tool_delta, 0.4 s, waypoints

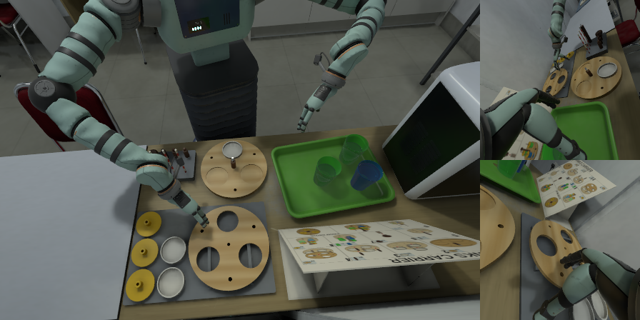R -170 695 244, 0 100 1, 74 0 -67, 81, tips 13 -10 103, 18 90 104, 3 90 105. L 193 552 490, 0 100 0, 65 0 76, 81, tips 13 10 103, 18 -89 104, 3 -89 105. Base. Camera 756, -4 85 53, 100 4 0

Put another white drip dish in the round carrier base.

R394520507499499502500t500500500i500500500m500500500 L500500500t500500500i500500500 B500500500
